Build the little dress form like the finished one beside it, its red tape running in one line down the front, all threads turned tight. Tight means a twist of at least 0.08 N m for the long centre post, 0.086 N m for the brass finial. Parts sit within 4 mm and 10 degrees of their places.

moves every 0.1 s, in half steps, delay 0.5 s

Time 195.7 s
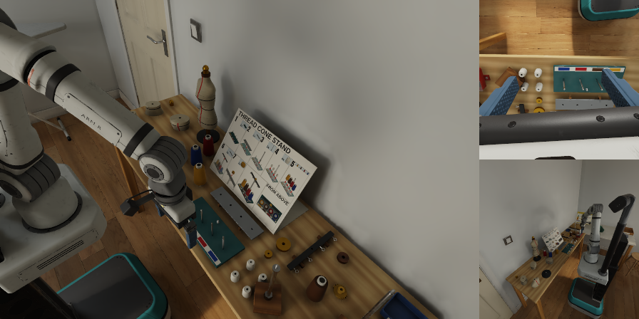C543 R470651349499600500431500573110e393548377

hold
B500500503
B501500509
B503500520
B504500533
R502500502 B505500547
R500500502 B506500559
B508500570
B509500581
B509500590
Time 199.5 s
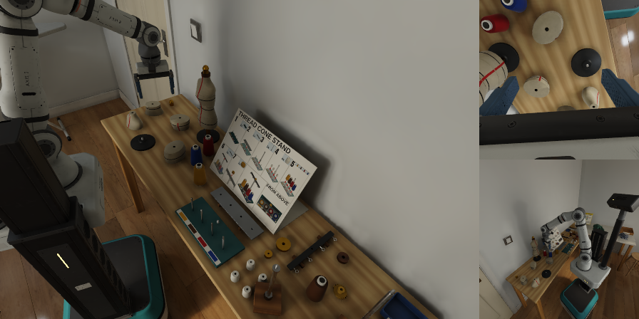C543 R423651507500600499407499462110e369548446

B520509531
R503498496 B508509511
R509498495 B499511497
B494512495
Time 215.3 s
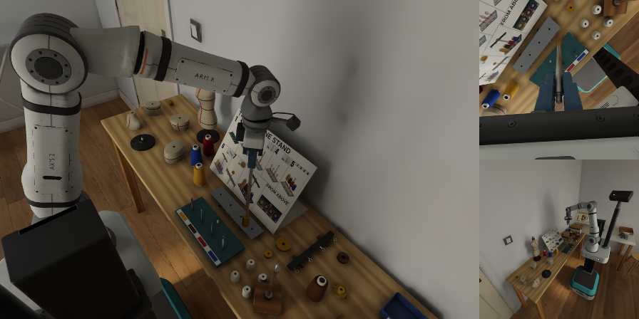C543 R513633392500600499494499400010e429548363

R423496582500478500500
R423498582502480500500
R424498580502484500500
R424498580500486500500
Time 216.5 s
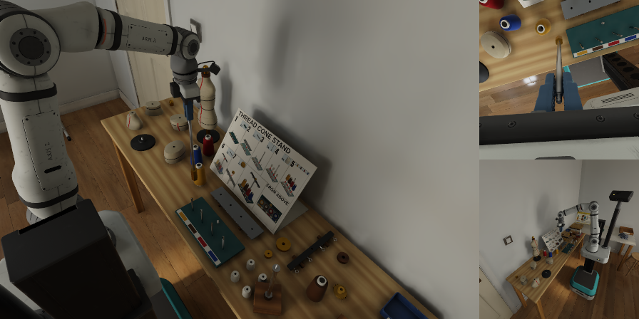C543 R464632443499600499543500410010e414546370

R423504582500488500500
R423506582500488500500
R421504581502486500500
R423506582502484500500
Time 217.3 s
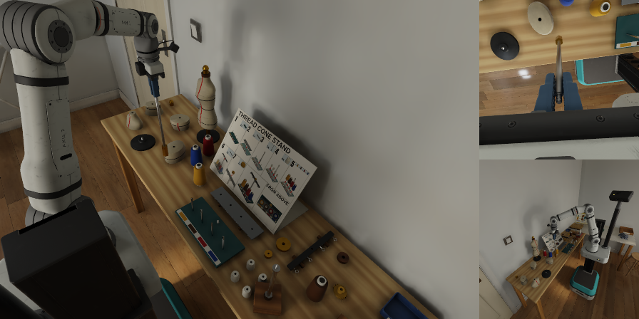C543 R431635478500600499559499419010e411552391

R428510578502468500500
R430512575500464500500
R440512566502462500500
R449512555502464500500
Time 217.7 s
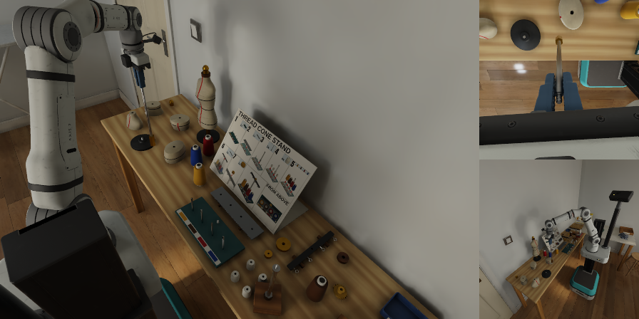C543 R414637496499600499571500430010e407559405

R464508541502468500500
R476506529500472500500
R487502516500480500500
R493498507502488500500
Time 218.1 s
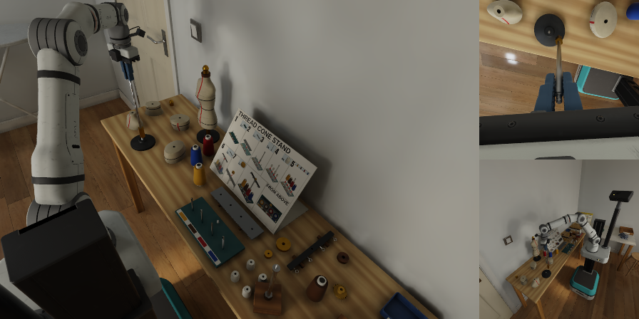C543 R399640512500600499587500450010e401569420

hold
hold
hold
R509502495
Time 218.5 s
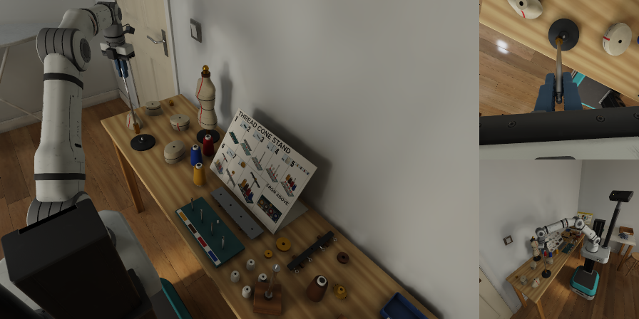C543 R393642519500600499595500469010e398576427

R516506488
R524510485
R525514483
R518516488498500500500
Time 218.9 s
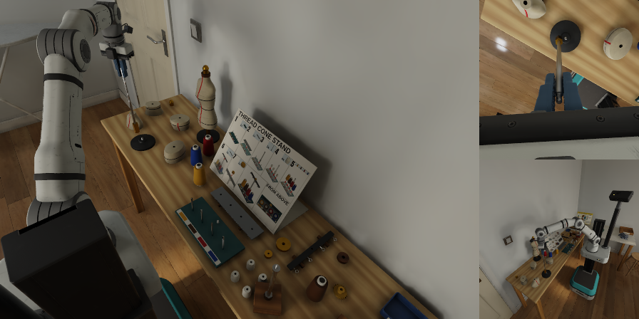C543 R393642519500600500596500471010e398576426

R507512495
hold
R500500500
hold
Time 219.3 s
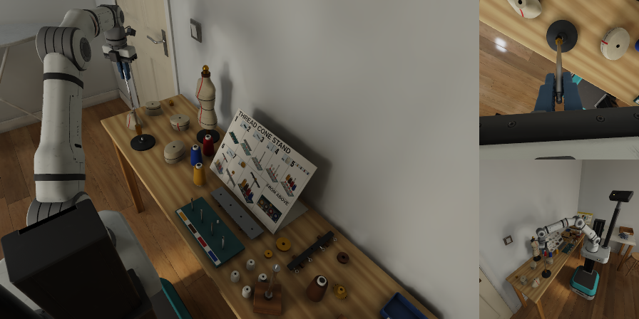C543 R397645517500600500596500471010e400573424

hold
R500502500
R498506502
R498510502
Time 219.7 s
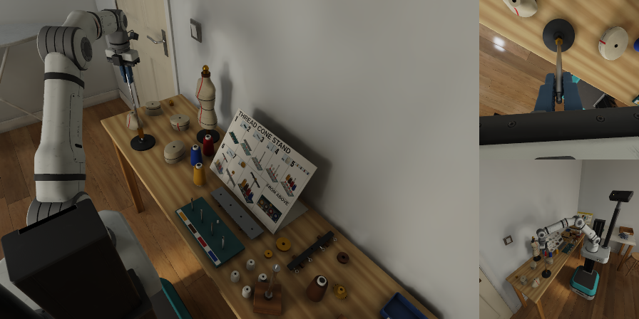C543 R398647516500600499596500471010e401574424

R500512500
R500512498
R500510498
hold
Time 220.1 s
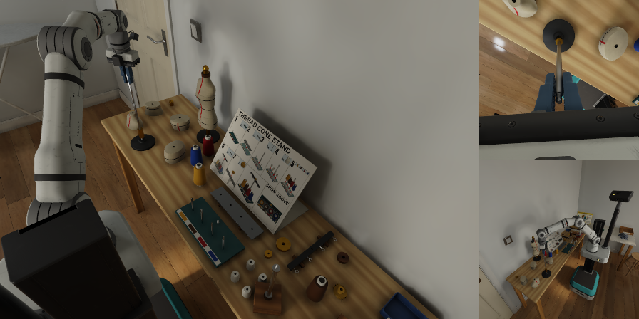C543 R398648516500600499596500471010e400574425

hold
hold
R502504498500546502500
R502504498500590502500
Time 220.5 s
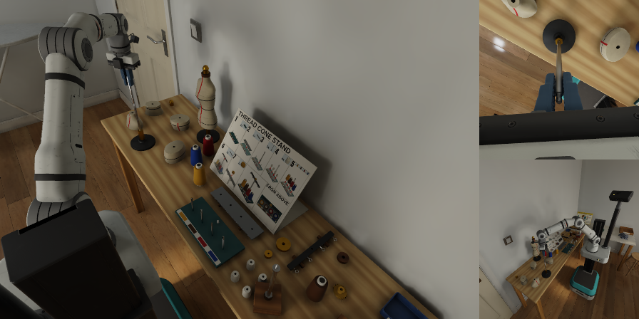C543 R398650516500600499596500471010e400574425

R502504500498608500500
R502504500498612500500
R502504498498612500500
R502504498498612500500
R502504498498612500500
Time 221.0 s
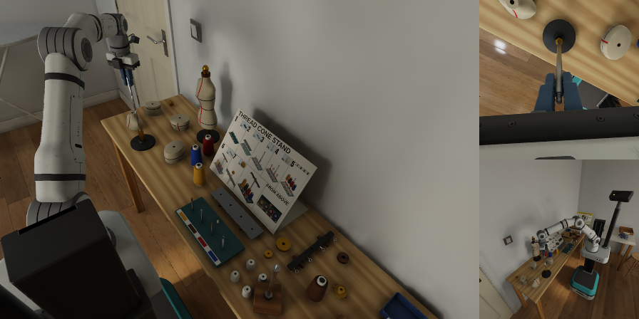C543 R398650516500600499587500451010e400574425

R502504498498612500500
R502504498498610500500
R502504498498610500500
R502504498498612500500
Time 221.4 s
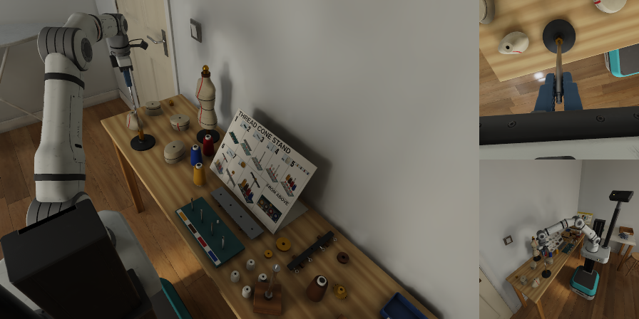C543 R398650516500600500524500403010e400574425

R502504498498612502500
R502504498498612502500
R502504498498612502500
R503504496498612502500
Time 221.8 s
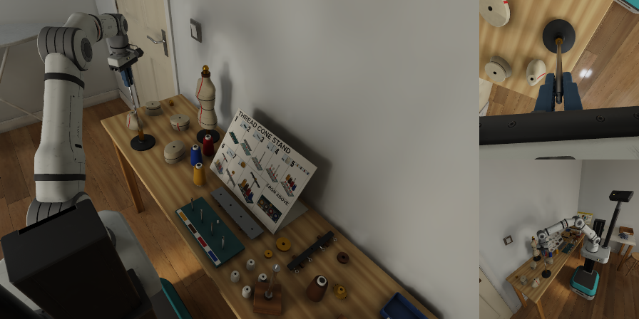C543 R398650517500600500446500416010e400574425

R503504496498612502500
R500504498498612502500
R500504498496610501500
R500504498498610502500
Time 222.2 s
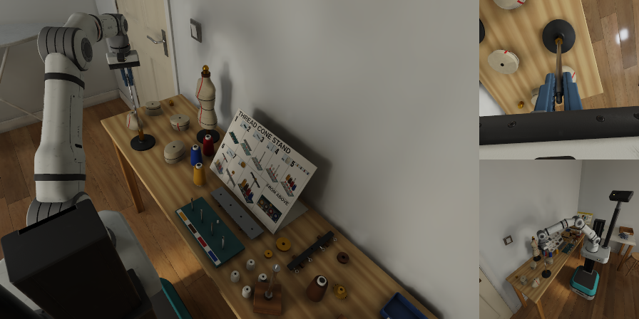C543 R398650517500600500401500483010e400574425

R502504498498612502500
R502504498498612502500
R500504498498612502500
R500504498498612500500
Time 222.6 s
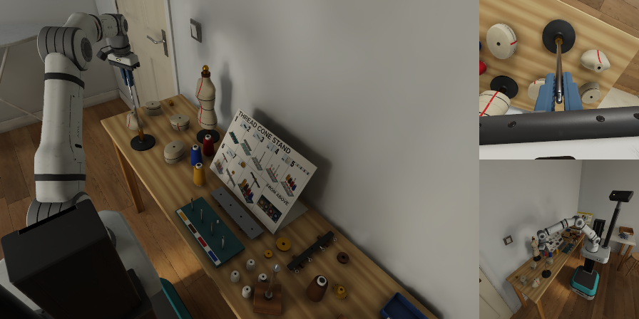C543 R398650517500600500420500560010e400574425

R502504498498612500500
R502504498498612500500
R502504498498612500500
R502504498498610500500
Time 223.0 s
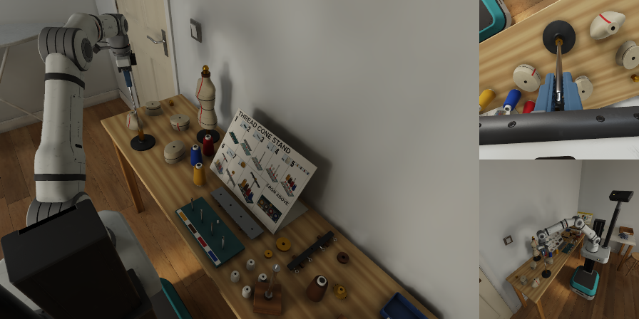C543 R398650517500600500490500599010e400574425

R502504498498604502512
R502504498498566502500
R502504498498526500500
hold
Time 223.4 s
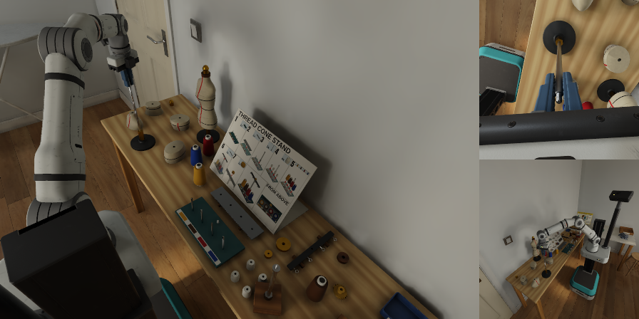C543 R398650517500600500566500575010e400574425

hold
hold
hold
R500500500500454500500
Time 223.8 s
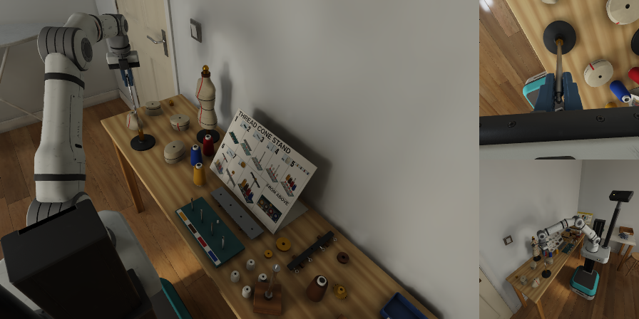C543 R398651516500600500597501526018e400574425

R500500500500406500500
R500500500502388500500
R500500500502388502500
R500498498500388500500
R500500500500388500500
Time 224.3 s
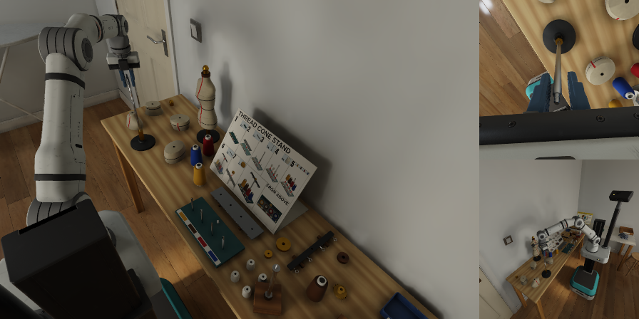C543 R398651516500600499596500528022e400574425

R498500500502388500500
R500500500502388500500
R500498498500388500500
R500500500500388500500
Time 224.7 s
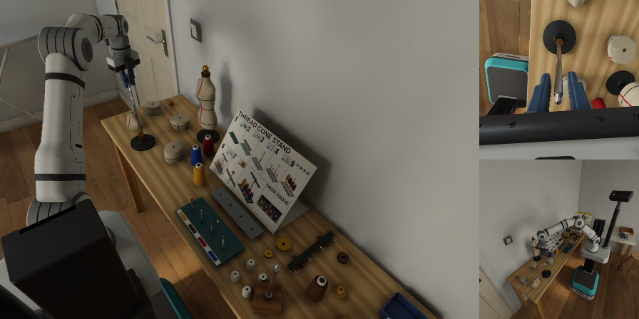C543 R398651516499600499545501589022e400574425

R500500500502388500500
R500500500502390500500
R500500500500390500500
R500500500500388500500
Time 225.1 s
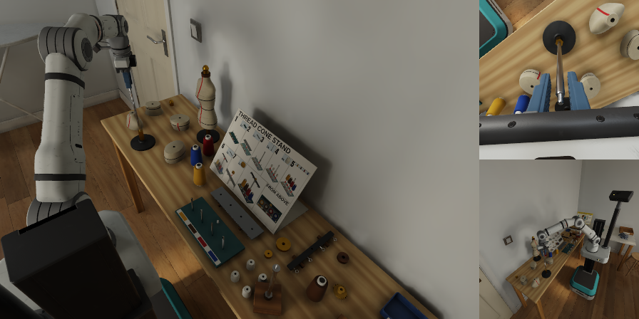C543 R398651516500600500464500593022e400574425

R500500500500388500500
R500498498502388500500
R500500500502388500500
R500500500502388500500
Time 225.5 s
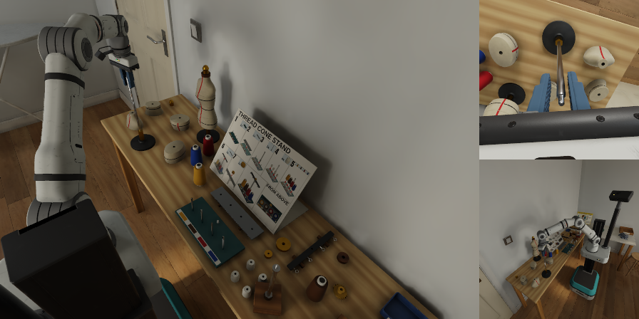C543 R398651516499600500407500536022e400574425

R500500500500388500500
R500498500500388500500
R500500500502388500500
R500500500502388500500
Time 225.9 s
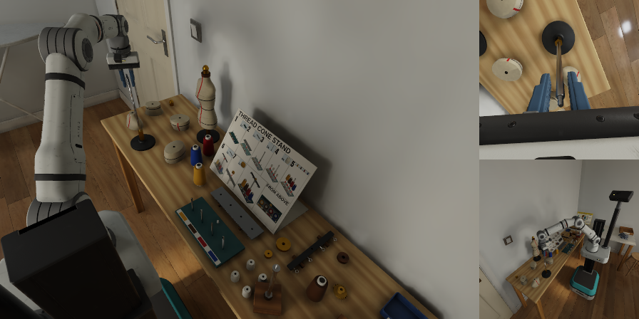C543 R398651516499600499411499455022e400574425

R500500498502388500500
R498500500502396500500
R500498500502434500500
R500498500500476500500
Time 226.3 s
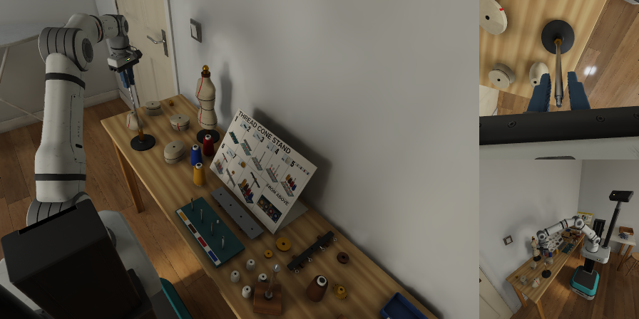C543 R398651516499600499473499404022e400575425

hold
R500500500500500500478
hold
hold
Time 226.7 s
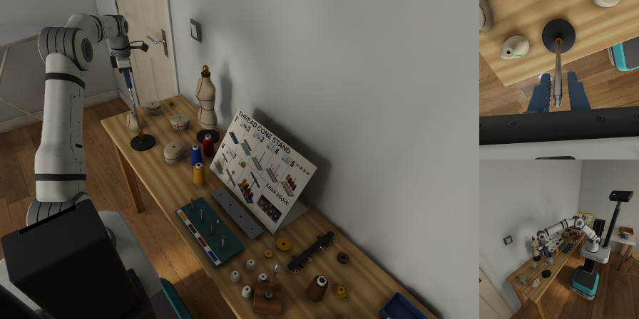C543 R398651516499600499548500412022e400574425

hold
hold
hold
R500500498500508500500
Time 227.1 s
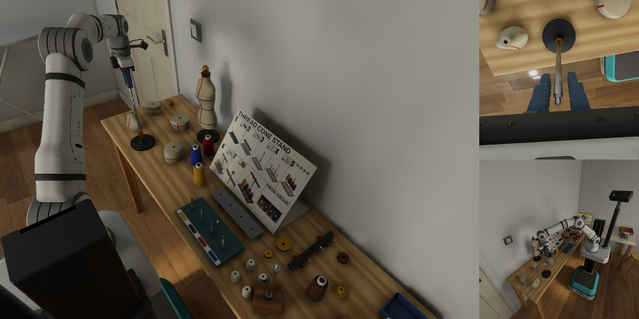C543 R398651516499600499552500415021e400574425

R500500498500546500500
R500500498500588500500
R502500498498608500500
R502500498498612500500
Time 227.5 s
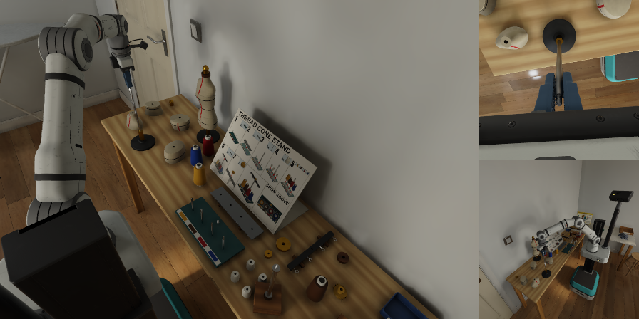C543 R398651516499600499552500415009e400574425

R500500498498612500500
R500500498498612500500
R500500498498612500500
R500500498498612500500
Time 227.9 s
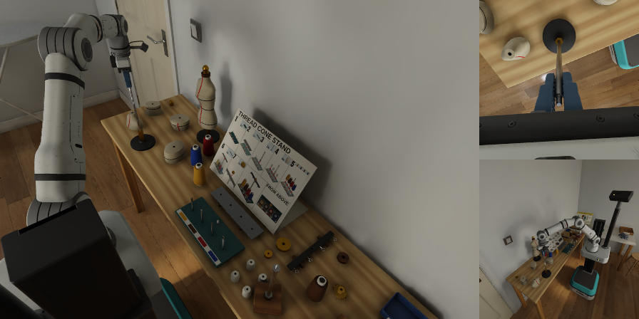C543 R398651516499600500511500401009e400574425

R500500498498612502500
R500500498498612502500
R500500498498612502500
R500500498498612502500
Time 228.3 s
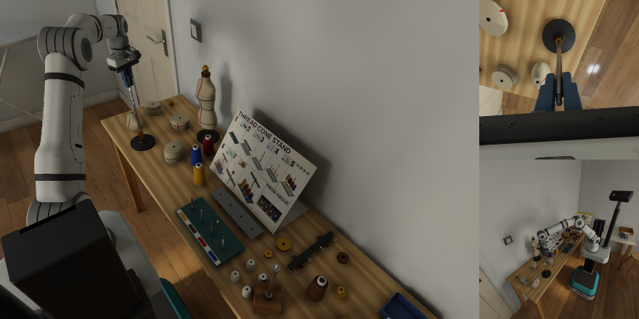C543 R398651517500600500434500425009e400574425

R500500498498612502500
R500500498498612502500
R500500498498612502500
R500500498498612502500
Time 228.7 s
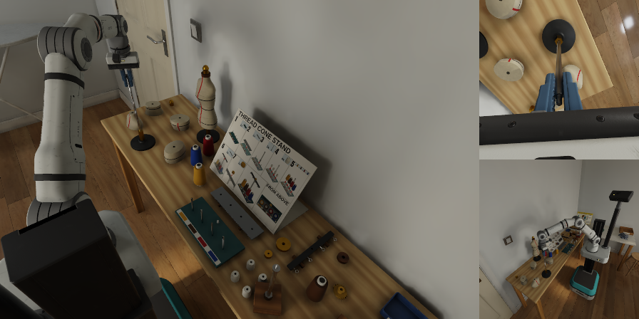C543 R398651517500600500400500499009e400574425

R500500498500612502500
R500500498500612502500
R500500498498612502500
R500500498498612502500
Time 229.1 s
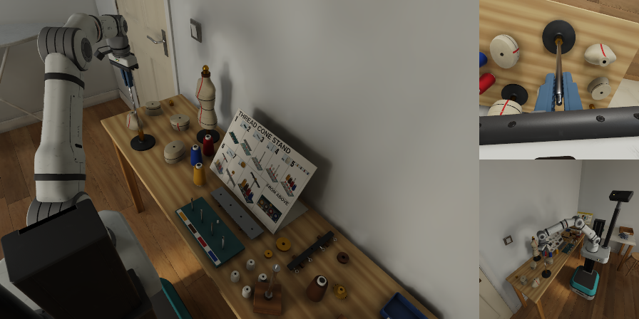C543 R398651517500600500432500573009e400574425

R500500498498612502500
R500500498498612502500
R500500498498612502500
R500500498498604502512
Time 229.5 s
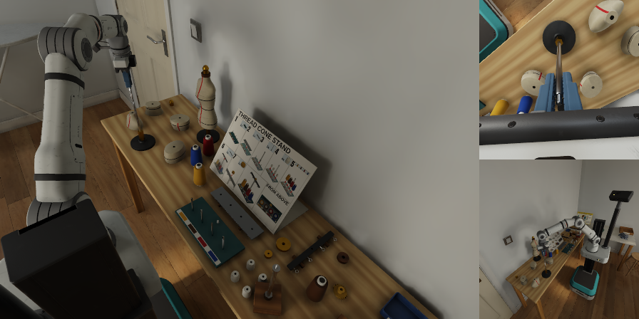C543 R398651516500600500509500600009e400574425

R500500498498566502500
hold
hold
R500500500500492500500
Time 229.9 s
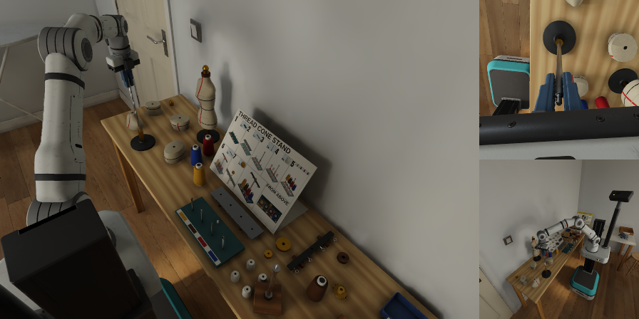C543 R398651517500600500580500560009e400574425

R500500500500454500500
R500500500502412500500
R500500500502392500500
R500498498500388500500
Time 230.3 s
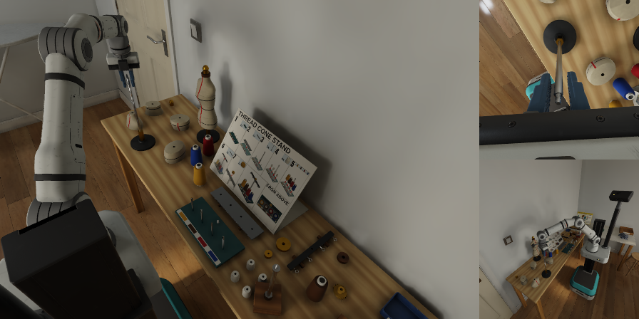C543 R398651516499600499597501525021e400574425

R500498500500388500500
R500500500502388500500
R500500500502388500500
R500498500502388500500
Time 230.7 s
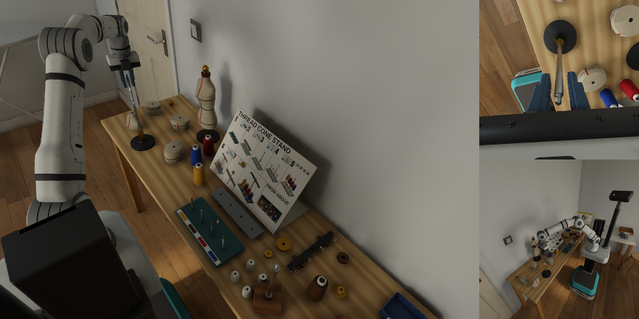C543 R398651516499600500577501563021e400574425

R500500500500388500500
R500500500500388500500
R500500500500388500500
R500500500502388500500
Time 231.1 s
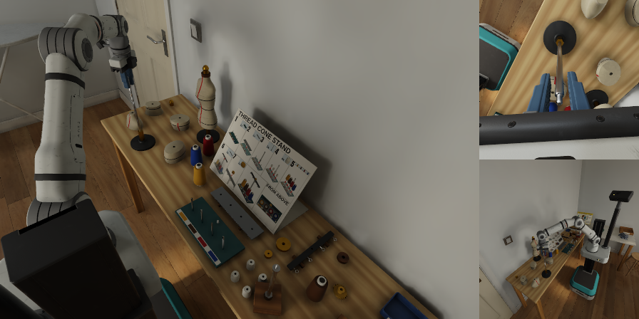C543 R398651516499600500505500600021e400574425

R500500498502388500500
R500498498500388500500
R500498500500388500500
R500500500502388500500
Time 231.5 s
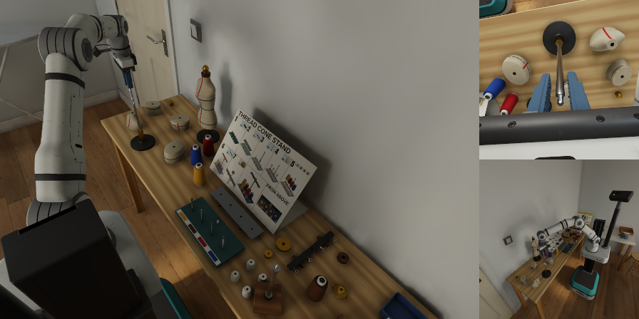C543 R398651516499600499429500571021e400575425

R500500500502388500500
R500500500502390500500
R500500500500388500500
R500500500500388500500
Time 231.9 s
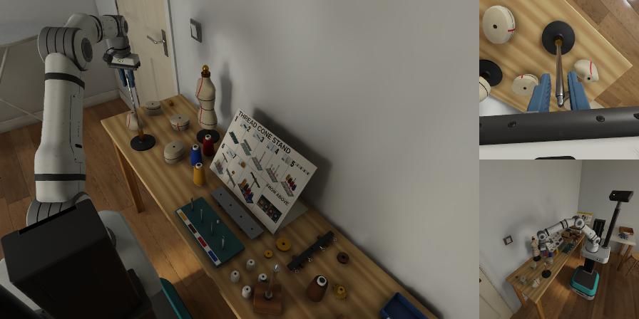C543 R398651516500600499400499495021e400575425

R500500500502388500500
R500500500502396500500
R502498498502434500500
R500498500500476500500
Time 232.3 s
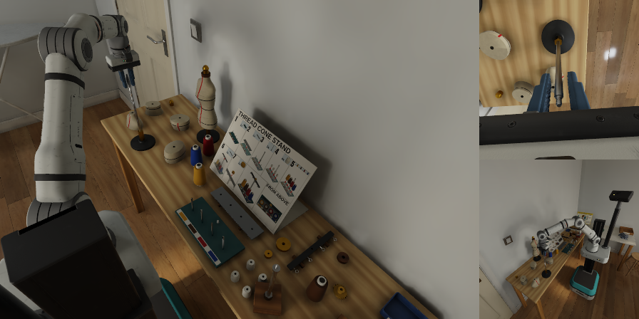C543 R398651516499600499436499423021e400575425

R500500500
hold
R500500500500500500478
hold
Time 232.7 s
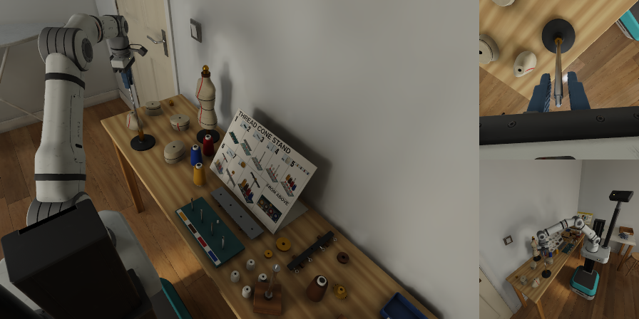C543 R398651516499600499509499400021e400574425

hold
hold
hold
hold
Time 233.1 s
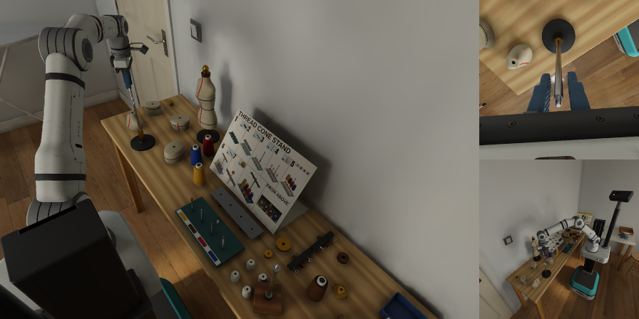C543 R398651516499600499513499401021e400575425

hold
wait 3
R500500498500508500500
R500500498500548500500
R500500498498588500500
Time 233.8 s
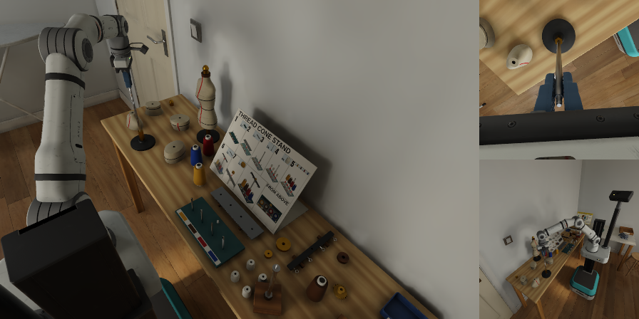C543 R398651517499600499513499401010e400575425

R500500498498608500500
R500500498498612500500
R500500498498612500500
R500500498498612500500
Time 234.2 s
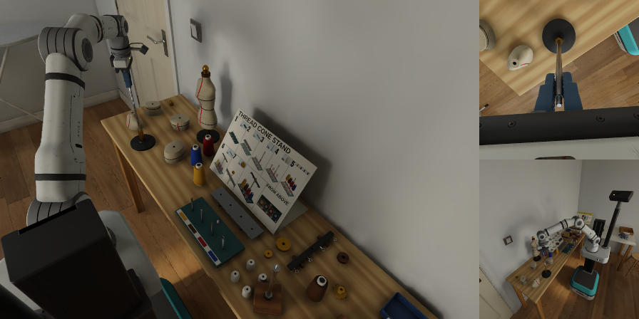C543 R398651517499600500498500400010e400574425

R500500498496612499500
R500500498496612501500
R500500498498612502500
R500500498498612502500
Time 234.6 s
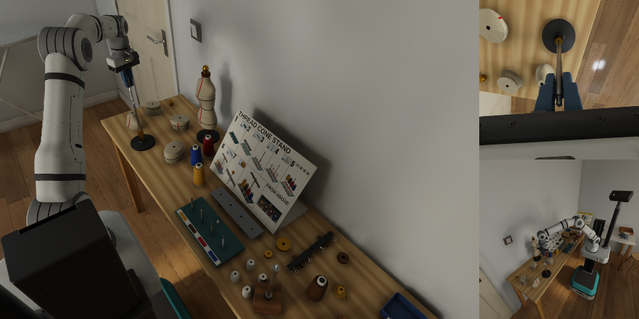C543 R398651517500600500426500433010e400574425

R500500498498612502500
R500500498498612502500
R500500498498612502500
R500500498500612502500
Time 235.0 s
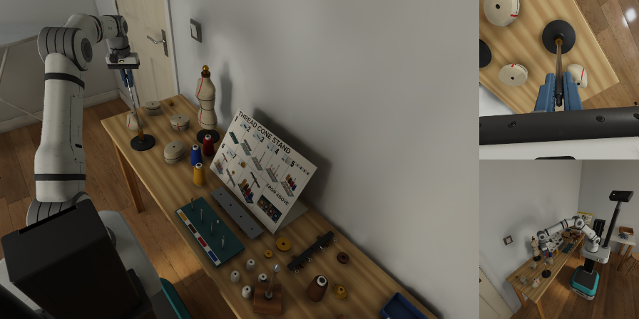C543 R398651517500600500400500510010e400574425

R500500498500612502500
R500500498498612502500
R500500500498612502500
R500500498498612500500
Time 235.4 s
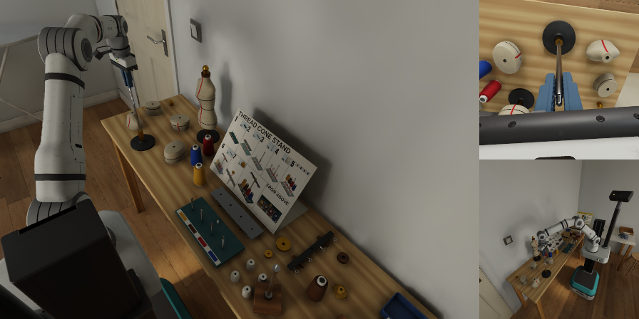C543 R398651517500600499440500580010e400575425

R500500498498612500500
R502500498498612500500
R502500498498612500500
R500500498498604500512
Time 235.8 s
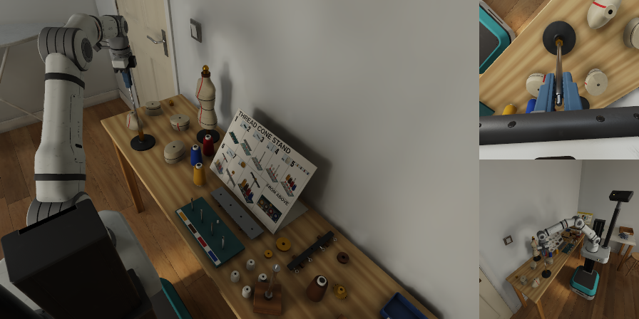C543 R398651517500600500519501598010e400575425

R500500498498564502500
R500500498498524502500
hold
R500498500500492500500
